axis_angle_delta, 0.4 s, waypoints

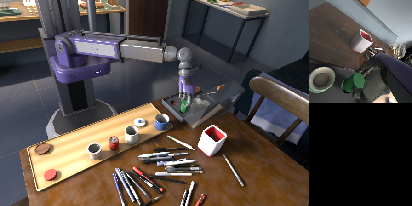R 721 368 85, 0 -2 -100, 92 -38 1, 34, tips 15 23 122, 24 71 123, 5 72 123, -8 29 64, -17 31 56. Base. Camera 1216 -217 682, -61 47 -64, 54 84 10

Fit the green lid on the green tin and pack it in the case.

position: 0.0 0.2 -1.0; rotation: -0.99 -0.13 0.00 2.7; gripper: 1.9; thumb: 0.1 1.6 -0.4; index: -0.1 -0.8 -0.1; middle: 0.0 -0.7 -0.2; ring: 0.0 0.0 -0.1; little: 0.1 0.0 0.1
base: 0.0 0.0 0.0
